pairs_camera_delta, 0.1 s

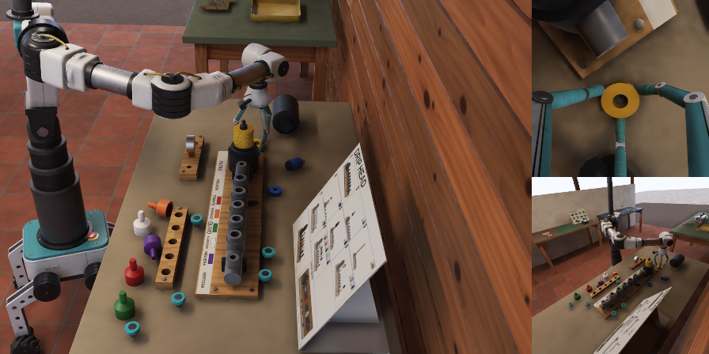R -29 -110 1948, -2 82 57, -43 -52 74, 54, tips 0 -34 199, 29 17 199, -29 17 199. Base. Camera 1024, 2 -83 -56

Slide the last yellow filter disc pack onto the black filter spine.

position x=+1 y=-11 z=-8 rotation rx=+0.0 ry=+0.3 rz=+0.3 grip=-17 thumb thumb_x=+0 thumb_y=+16 thumb_z=-4 index index_x=-21 index_y=-12 index_z=-6 middle middle_x=+22 middle_y=-13 middle_z=-6 | base forward=+0 left=+0 turn_left=+0.0
